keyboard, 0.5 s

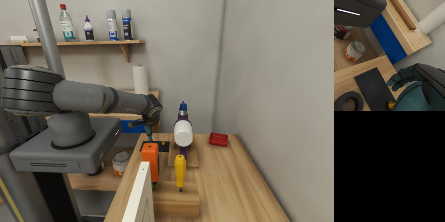R -84 385 621, 6 100 1, -21 1 98, 64, tips 13 1 105, 18 77 105, 3 78 105. Base. Camera 486, -1 38 92, 100 2 0

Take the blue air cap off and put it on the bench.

> d39 r106 w20 i1 e2 l7
